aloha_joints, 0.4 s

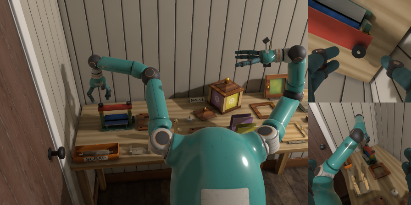R joints 118 66 12 113 118 -85 125, 312 -122 1294, 22 96 -19, 96 -25 -16, 126, tips 0 -75 146, 12 74 147, -12 74 147. L joints 154 34 101 74 -119 -92 -139, 485 560 989, 6 4 -100, -45 89 1, 62, tips 0 41 146, 12 -38 147, -12 -39 147. Torso joints 299. Base. Camera -822 247 1878, 81 1 -58, -1 -100 -3
[2.684, 0.600, 1.763, 1.286, -2.082, -1.601, -2.419, 0.49, 0.000, 0.041, 0.146, 0.012, -0.038, 0.147, -0.012, -0.039, 0.147, 2.051, 1.159, 0.206, 1.979, 2.058, -1.477, 2.182, 1.00, 0.000, -0.075, 0.146, 0.012, 0.074, 0.147, -0.012, 0.074, 0.147, 0.299, 0.000, 0.000, 0.000]

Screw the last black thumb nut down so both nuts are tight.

[2.665, 0.344, 1.487, 1.762, -1.797, -1.553, -1.989, 0.79, 0.000, 0.059, 0.145, 0.012, -0.057, 0.147, -0.012, -0.058, 0.147, 2.052, 1.160, 0.206, 1.980, 2.058, -1.476, 2.182, 1.00, 0.000, -0.075, 0.146, 0.012, 0.074, 0.147, -0.012, 0.074, 0.147, 0.300, 0.000, 0.000, 0.000]
